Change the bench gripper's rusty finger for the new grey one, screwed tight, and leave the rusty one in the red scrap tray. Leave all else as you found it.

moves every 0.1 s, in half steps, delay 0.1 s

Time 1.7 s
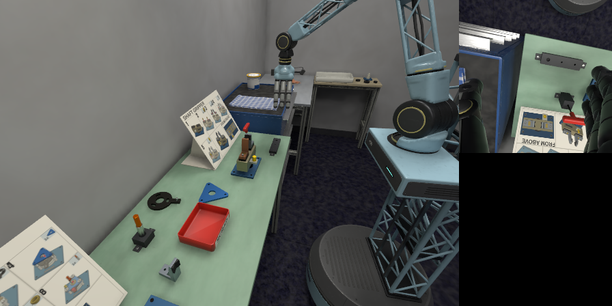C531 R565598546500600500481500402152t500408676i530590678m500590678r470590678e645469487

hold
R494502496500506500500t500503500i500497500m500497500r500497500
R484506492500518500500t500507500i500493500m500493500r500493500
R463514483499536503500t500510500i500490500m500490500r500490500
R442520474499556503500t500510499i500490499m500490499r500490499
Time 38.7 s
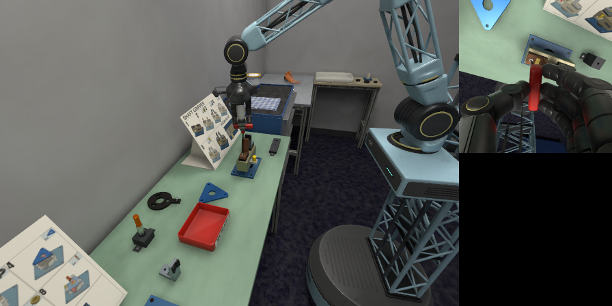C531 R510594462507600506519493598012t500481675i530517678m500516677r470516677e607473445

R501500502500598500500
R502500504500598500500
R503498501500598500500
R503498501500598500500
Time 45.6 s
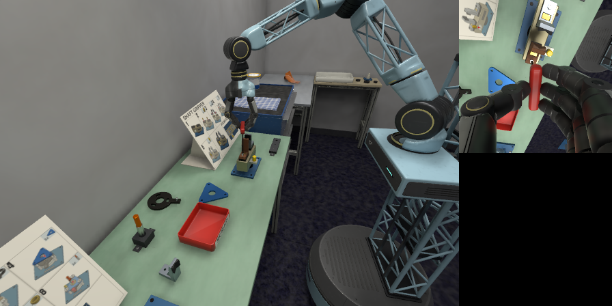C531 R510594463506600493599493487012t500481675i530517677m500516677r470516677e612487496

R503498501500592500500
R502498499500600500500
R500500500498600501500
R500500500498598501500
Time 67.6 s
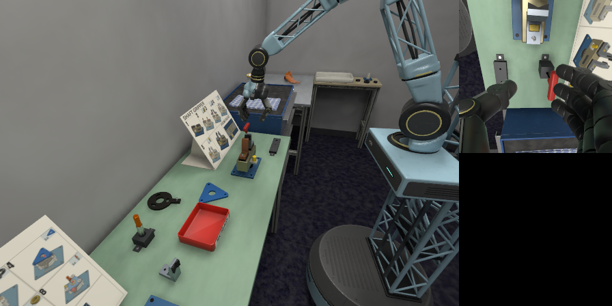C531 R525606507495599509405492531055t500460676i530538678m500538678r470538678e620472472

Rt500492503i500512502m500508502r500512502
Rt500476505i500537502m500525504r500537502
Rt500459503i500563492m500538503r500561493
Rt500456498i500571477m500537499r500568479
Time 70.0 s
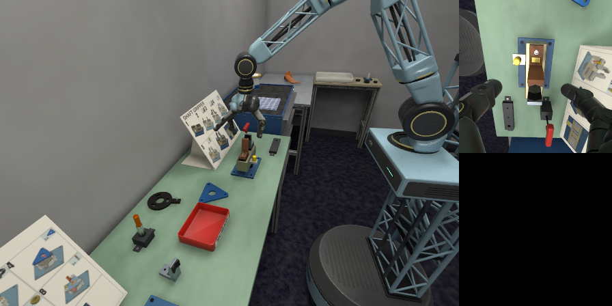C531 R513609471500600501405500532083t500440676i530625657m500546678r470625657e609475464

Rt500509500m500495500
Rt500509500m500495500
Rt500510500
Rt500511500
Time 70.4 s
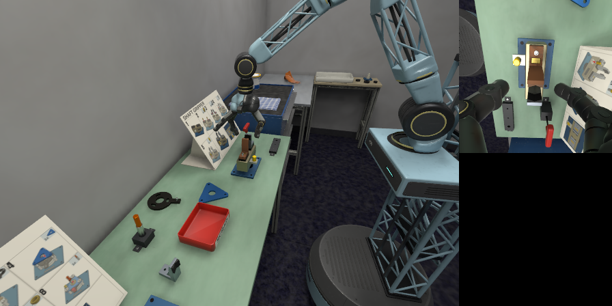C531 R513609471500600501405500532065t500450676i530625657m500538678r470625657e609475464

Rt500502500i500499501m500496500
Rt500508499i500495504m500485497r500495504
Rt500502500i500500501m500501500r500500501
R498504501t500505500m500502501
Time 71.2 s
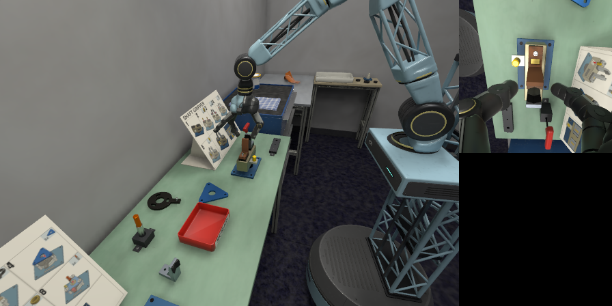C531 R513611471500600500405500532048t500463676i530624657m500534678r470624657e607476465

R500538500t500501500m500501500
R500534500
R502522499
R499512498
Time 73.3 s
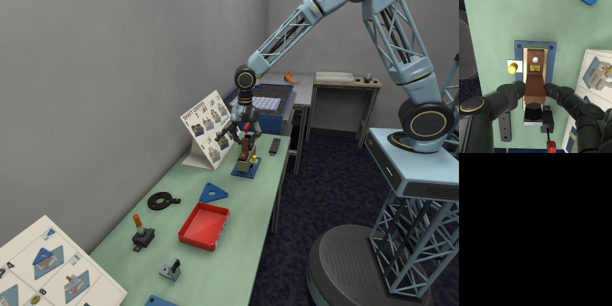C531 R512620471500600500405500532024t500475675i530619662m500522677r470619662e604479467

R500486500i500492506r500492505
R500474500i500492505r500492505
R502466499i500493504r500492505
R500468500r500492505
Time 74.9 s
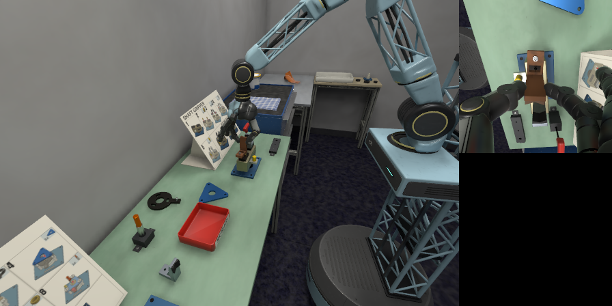C531 R509614458500600500415500552023t500475675i530595676m500521677r470594676e603478458

R467516393498552501500
R469518392500552500500
R469518392501552502500
R469518392501552502500
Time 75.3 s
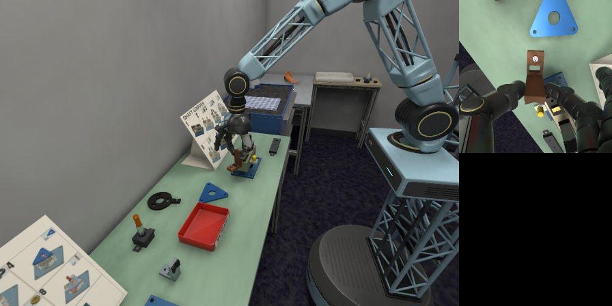C531 R502618436500600500440500580023t500475675i530595676m500521677r470594676e595481445

R470516394499552503500e469524439
R470518394498552501500e469526439
R468518394501552502500e468530433
R469518392501554502500
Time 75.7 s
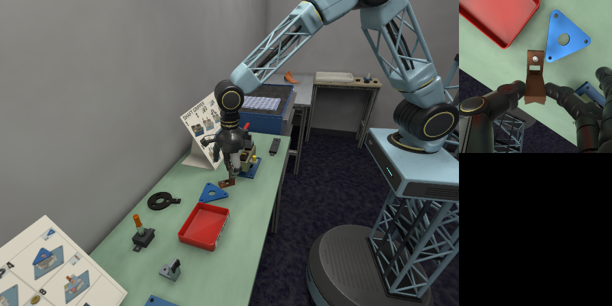C531 R497621417500600500470500595023t500475675i530595676m500521677r470594676e590485435

R469518392501552502500
R470516395501552502500
R471516404498548501500
R477514417498542501500
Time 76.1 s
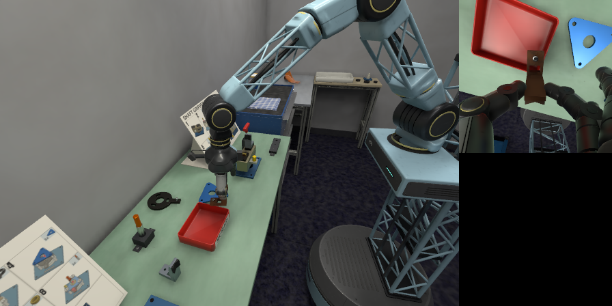C531 R490625392500600502513498599023t500475675i530595676m500521677r470594676e583494416

R482510440501530502500
R489506463501518502500
R495502483498508501500
hold
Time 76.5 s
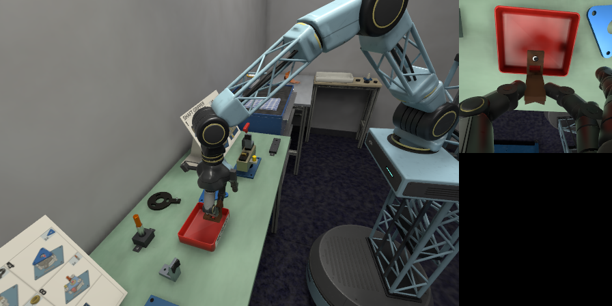C531 R486628380500600502532498595023t500475675i530595676m500521677r470594676e581499409

hold
hold
hold
hold
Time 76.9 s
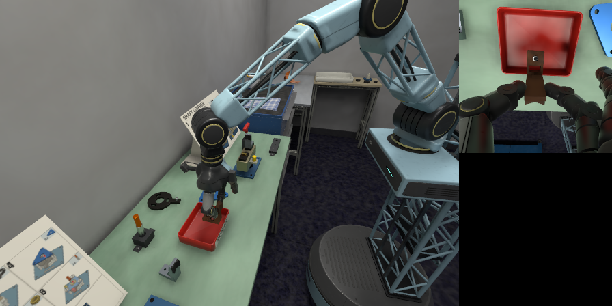C531 R486627380500600501532499595023t500475675i530595676m500521677r470594676e581498409

R495508504503500501500
R490522508
R485542511
R484554513502502499500
R489556509
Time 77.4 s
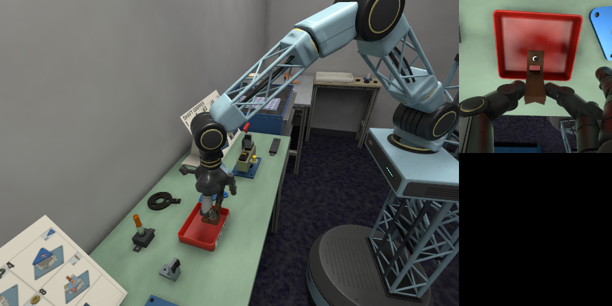C531 R484632382500600502532498595023t500475675i530595676m500521677r470594676e579501408

R494548502
R500532500
R501518502
hold
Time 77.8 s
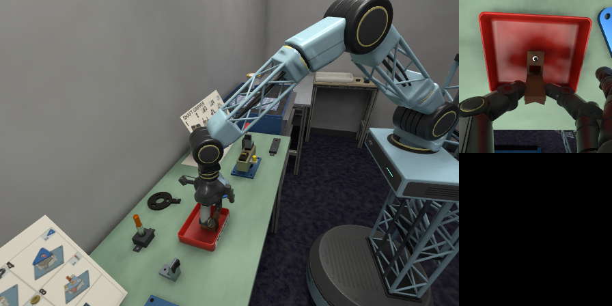C531 R483642383500600503533497594023t500475675i530595676m500521677r470594676e574507407

R500500500
R500498500
hold
Rt500517494m500473489
Rt500506498m500491497
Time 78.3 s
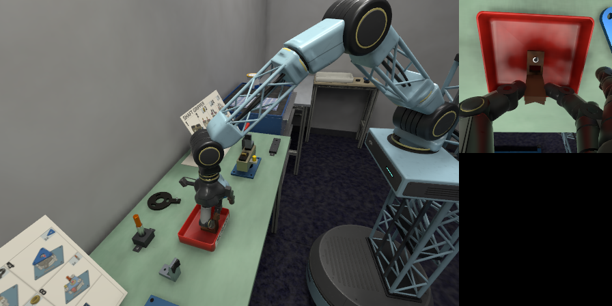C531 R483643383500600503533497594023t500475675i530595676m500522677r470594676e574507407

Rt500499500m500500501
Rm500501500
Rt500499500
Rm500500499
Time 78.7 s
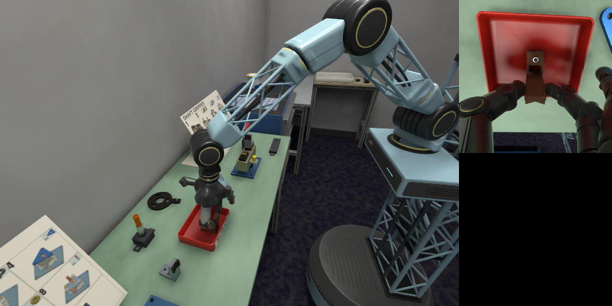C531 R483643383500600503533497594028t500473675i530595676m500524678r470594676e574507407

Rt500497500m500502499
Rt500493500i500510495m500507499r500510495
Rt500492500i500517491m500508500r500520489
Rt500495500i500517490m500505500r500520489
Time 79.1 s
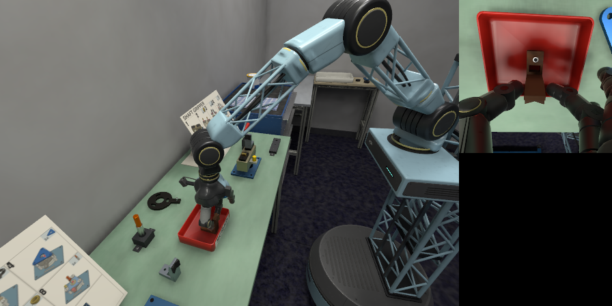C531 R483643383500600503533497594039t500467676i530604672m500530677r470604671e574507407

Rt500499500i500516489r500518488
R500492500t500497500i500513490m500504500r500511491
R500480500t500496500i500510492m500505500r500507494
R500458500r500504496
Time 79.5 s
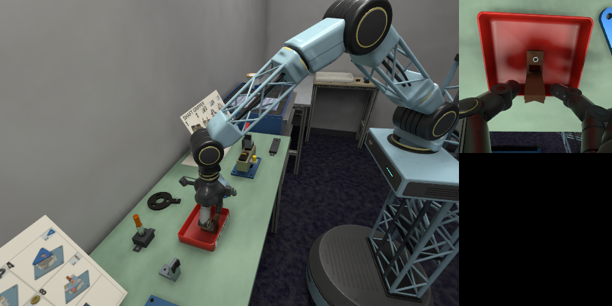C531 R483641383500600503533497594047t500464676i530622660m500534678r470622659e575506407

R502444499e518472512
R502444499i500502499
R501458502500500500500r500501499
R499478503
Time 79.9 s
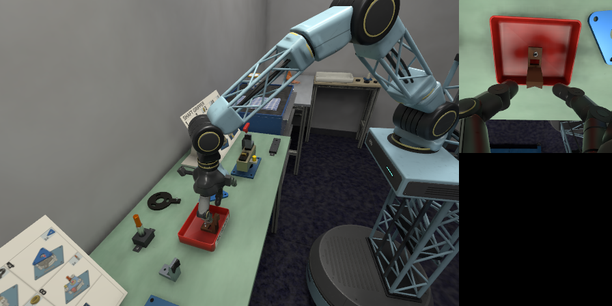C531 R483632383499600503533497594051t500462676i530625657m500536678r470624657e577502409

hold
Ri500501499
hold
R499500498
R494500490
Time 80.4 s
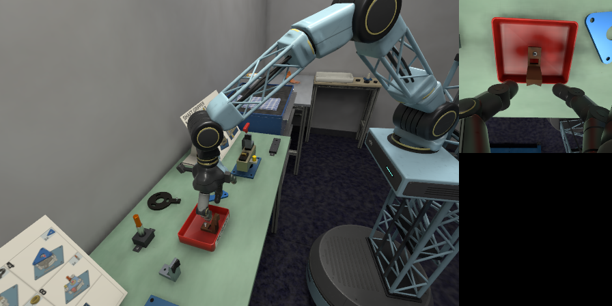C531 R483630383500600503533497594051t500462676i530623658m500536678r470624657e578501409

R486500476
R470502452500502500500
R457504431498504501500
R446506416498504501500
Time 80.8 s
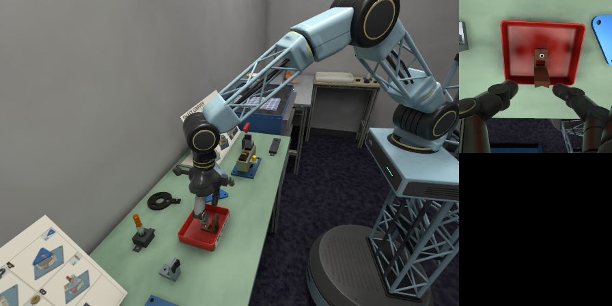C531 R479630378500600503533497594051t500462676i530623658m500536678r470624657e576505406

R441504409498504501500
R440504406498504501500
R440506406498504501500
R445508412496504502500
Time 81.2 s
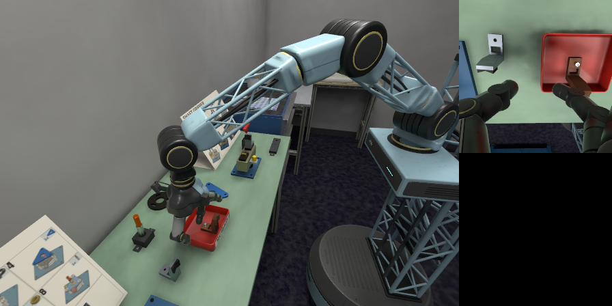C531 R466631357500600502537498593051t500462676i530623658m500536678r470624657e567526394

R452508425
R465508445
R477506466498502501500
R490504487
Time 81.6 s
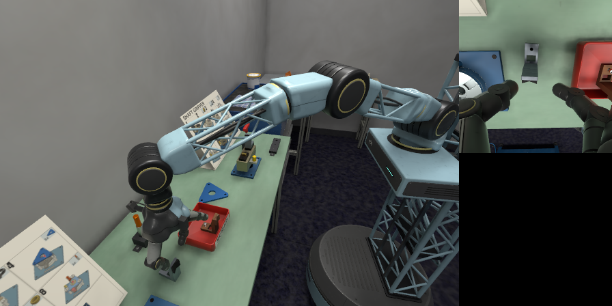C531 R458632344500600501538499592051t500462676i530623658m500536678r470624657e562541389

R497500497
hold
hold
R500506504t500501500m500499500
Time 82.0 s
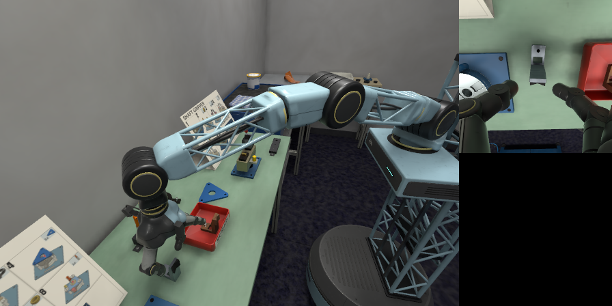C531 R457633342500600501539499592051t500462676i530623658m500536678r470624657e561545388

R499514507498500501500
R497526510t500507499i500499500m500490498r500497503
R497534508t500502500i500501498m500498500r500501500
R500540504t500504499i500502498m500494499r500499501
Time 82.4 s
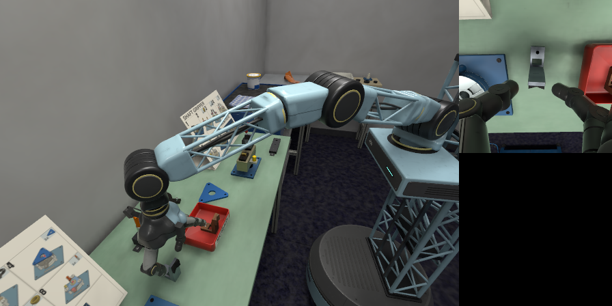C531 R456636343500600500539500592043t500465675i530621660m500531677r470623658e560546389

R501540502t500499501i500503497m500503502r500501499
R500530500i500503497m500503501
R500520500m500503501
Ri500506495
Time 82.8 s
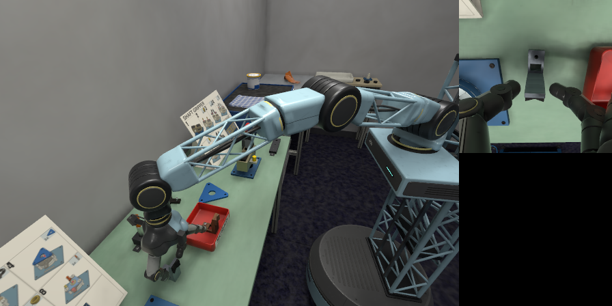C531 R456643343500600500539500592044t500465676i530619662m500532678r470624657e560548389

R501502502i500507494
Ri500505496
Ri500503497
Rt500502500m500498500
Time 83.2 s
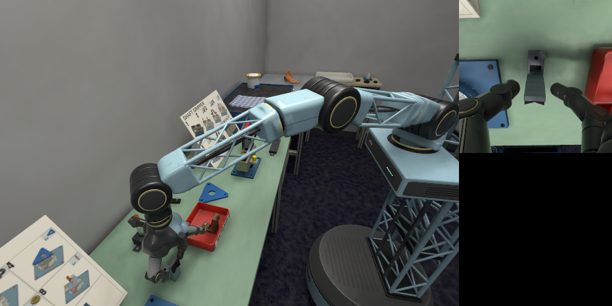C531 R456645343500600500539500592046t500464676i530623658m500533678r470624657e559548389

Rt500506500m500495500
hold
Rt500506500m500495500
Rt500506500m500495500
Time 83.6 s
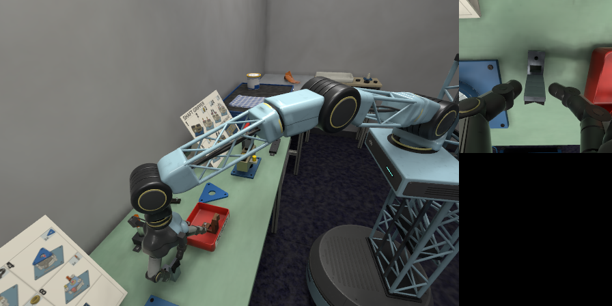C531 R456645343500600500539500592037t500469676i530625657m500529678r470624657e559548389

Rt500506500m500495500
Rt500506500m500495500
Rt500501500m500495500
Rt500505498i500499501m500493497r500499501
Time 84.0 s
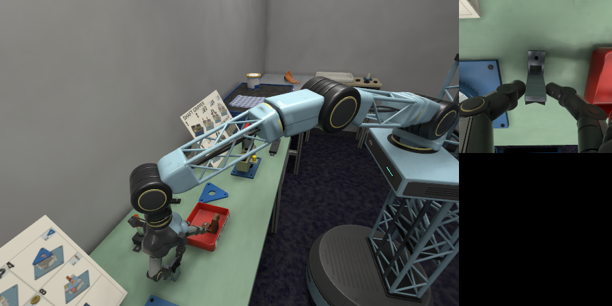C531 R456644343500600500539500592028t500474676i530625657m500525678r470624657e559548389

Rt500514495i500493506m500479492r500494505
R500500500t500523490m500468485r500493506
Rt500524490i500492506m500466484r500492506
Rt500524490i500492506m500465484r500492506
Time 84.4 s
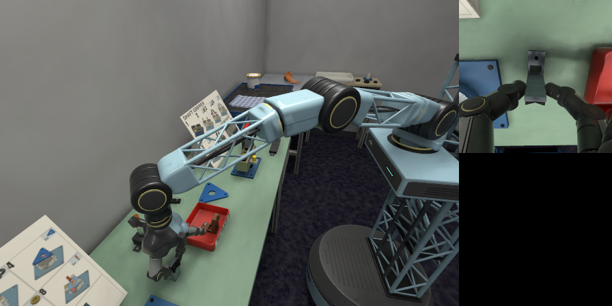C531 R456645343500600500539500592024t500475676i530620661m500523678r470620661e559549389

R500494500i500492506r500492506
R500486500i500492505r500492505
R501474502t500523491i500492505r500492505
R501466502i500492505r500492505
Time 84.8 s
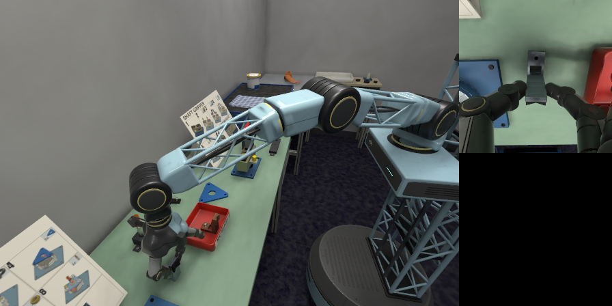C531 R456644343500600500539500592023t500476675i530610668m500523678r470610668e560548389

R501466502i500492505r500492505
R500474500i500492504r500492504
R500486500
Ri500496502r500495502
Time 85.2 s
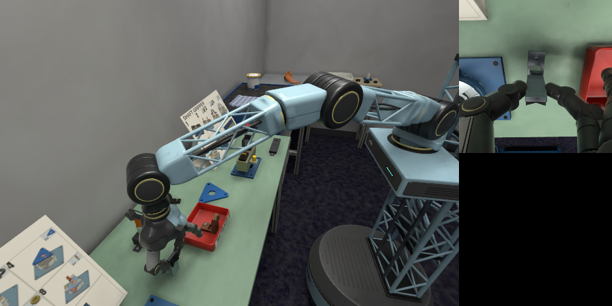C531 R456638343500600500539500592023t500476675i530600674m500523678r470600674e560545389

Ri500496502r500496502
hold
R503496501
R506490509500496500500
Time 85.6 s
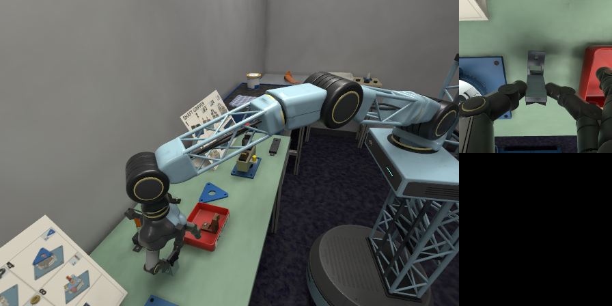C531 R456637343500600500539500592023t500476675i530595676m500523678r470595676e560545389

R509480518500490500500
R515464537500482500500
R521452552500476500500
R531448570500472500500e523406551
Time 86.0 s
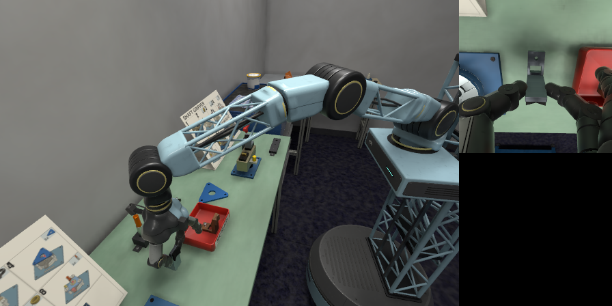C531 R458632348500600500530500595023t500476675i530594677m500523678r470594677e563534393

R535452581500468500500
R540462592502466499500
R543472595502466499500
R544480597502466499500
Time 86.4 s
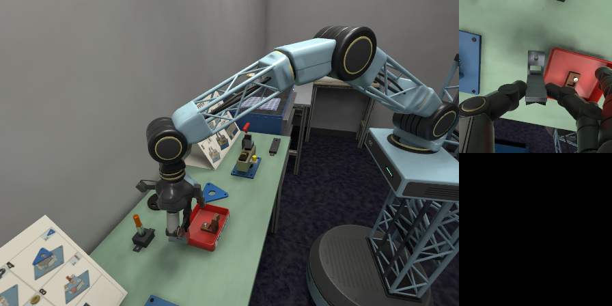C531 R466624365499600500507500600023t500476675i530594677m500523678r470594677e570514406

R543482599501466497500
R544482598501466497500
R544484598502466499500
R544482598502466499500
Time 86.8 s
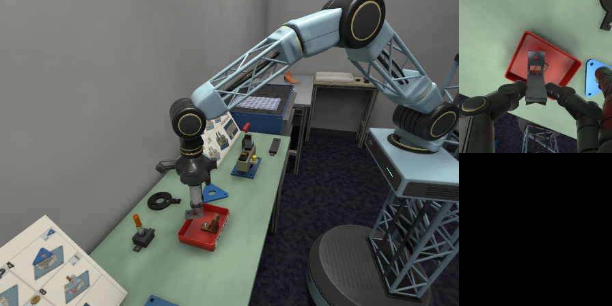C531 R475621386499600500482500598023t500476675i530594677m500523678r470594677e577500418

R543482599502466499500
R543484599502466499500e532456567
R543486599502466499500
R545488600502466499500
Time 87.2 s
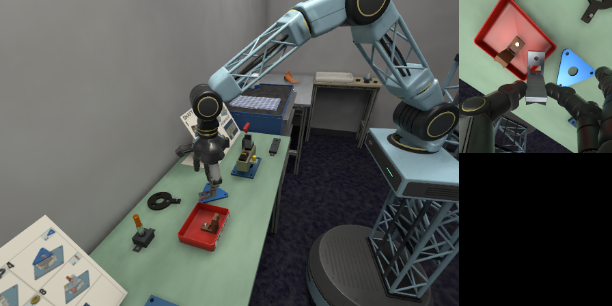C531 R482618403498600501461499592023t500476675i530594677m500523678r470594677e582493428

R544490598501466497500
R544492598501466497500
R543492599500466500500
R545492600500466500500
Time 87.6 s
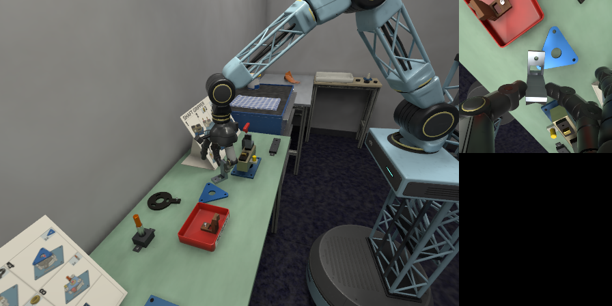C531 R493616426498600501437498577023t500476675i530594677m500523678r470594677e592484444

R545490600502466499500
R544490598502466499500
R544492598502466499500
R544496598500466500500
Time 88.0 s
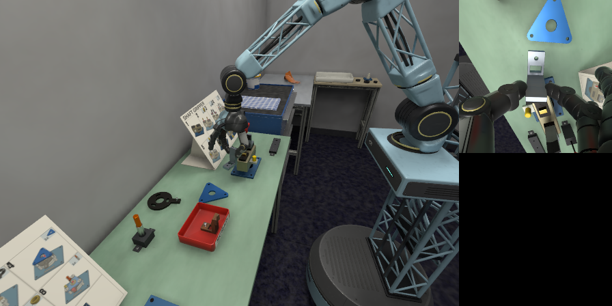C531 R502614447497600501419497559023t500476675i530594677m500523678r470594677e600479454

R544502597500466500500e533488554
R537508586502470499500e525494550
R531512570502474499500e517498541
R521514546501480497500e509500527
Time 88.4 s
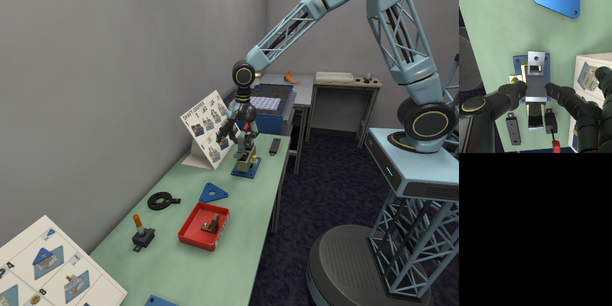C531 R509614464497600501409497541023t500476675i530594677m500523678r470594677e605477462

R511510528500486500500e504502516
R505504513500494500500
hold
hold
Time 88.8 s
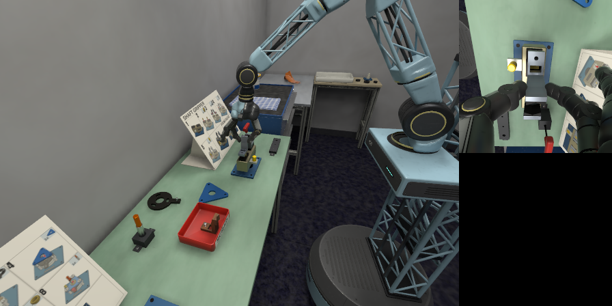C531 R512617471497600500405497531023t500476675i530594677m500523678r470594677e607477466

hold
R501500497
R505500496
R503502497
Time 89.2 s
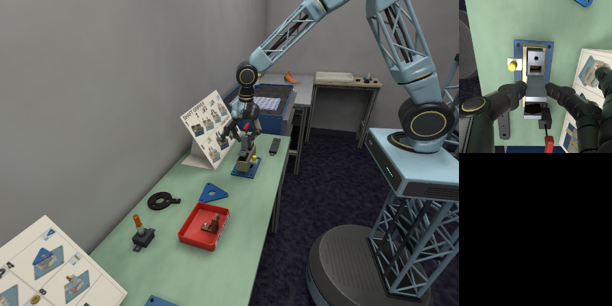C531 R513617471497600500405497531023t500476675i530594677m500523678r470594677e607477466

R502504499
R500508500
R500510500
R500510500
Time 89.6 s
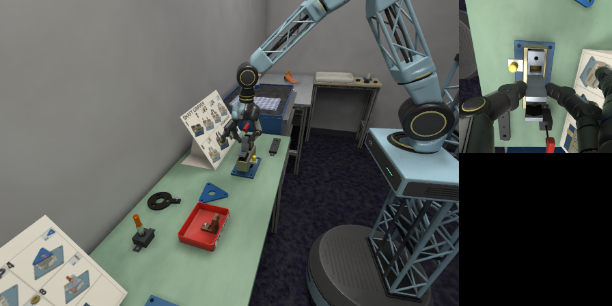C531 R513618470497600500405497531023t500476675i530594677m500523678r470594677e606477466

R500510500
R502510499
R502508499
hold
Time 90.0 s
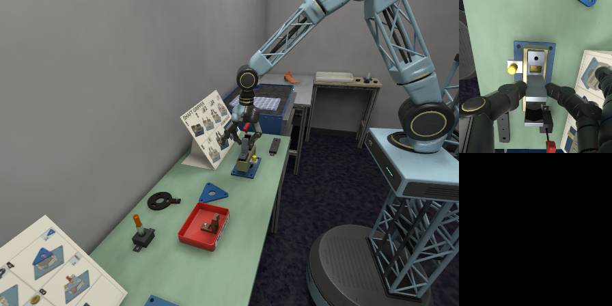C531 R513620470497600500405497531023t500476675i530594677m500523678r470594677e605478466

R500502500
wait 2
Rt500511496m500481493
Rt500499500m500499500
Rm500501500
hold
Rt500499500
Rm500500499
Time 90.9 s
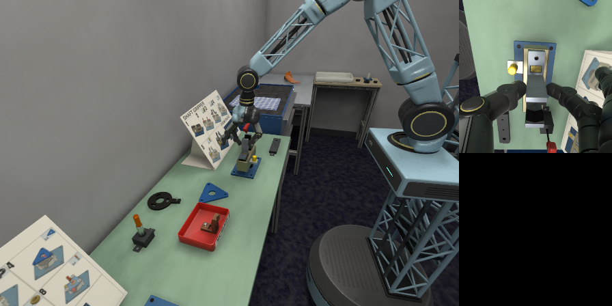C531 R513621470497600500405497531028t500474675i530594677m500525678r470594677e605478466

Rt500495500i500502499m500504500r500502499
Rt500491500i500516491m500507500r500516492
Rt500493500i500520488r500520489
R500500500i500519488m500503500r500520487
Ri500514490r500512491
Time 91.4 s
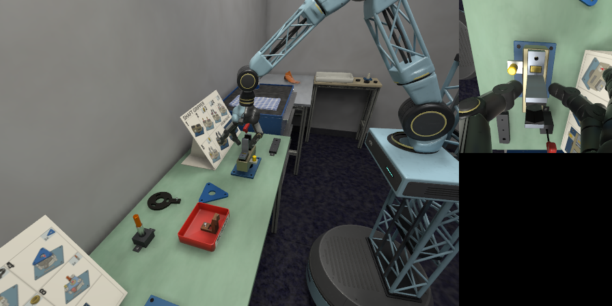C531 R513621470497600500405497531041t500467676i530610668m500532678r470611668e605478466

Ri500510492r500511491
R500496500t500496500i500507494m500504500
R500488500t500492500m500507500
R500470500t500492500m500508500r500502498
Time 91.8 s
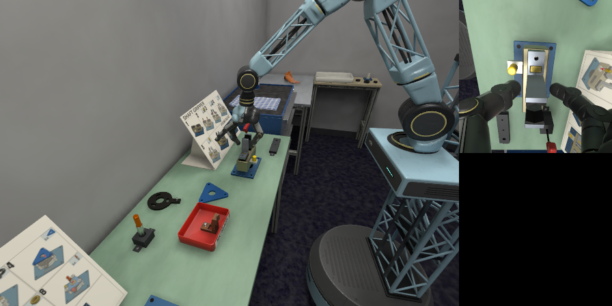C531 R513620470497600500405497531044t500465676i530622659m500533678r470622659e605478466

R500450500
R502444499i500501499
R502454499
R500470500
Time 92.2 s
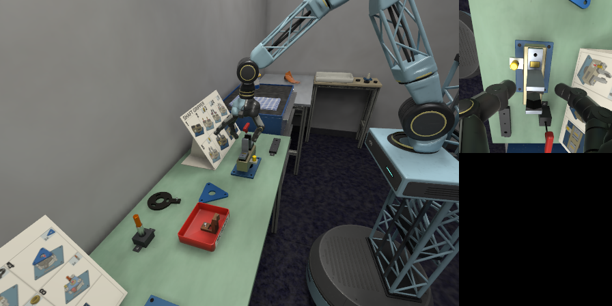C531 R513611470497600501405497531059t500458676i530624657m500540678r470624657e610474464

R498486501
hold
R500500500
hold
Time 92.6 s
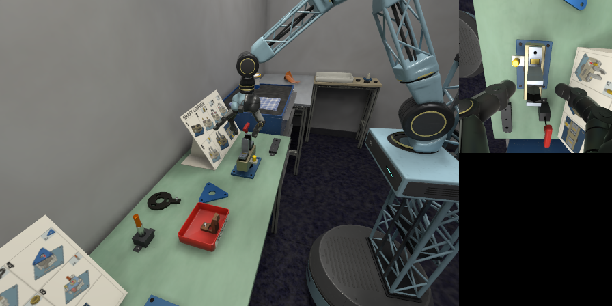C531 R513608470497600500405497531059t500458676i530624657m500540678r470624657e611474464

Rt500497501m500503501
Rt500485505m500515504
Rt500467505m500532504
Rt500456500m500536501
Rt500465496m500534496
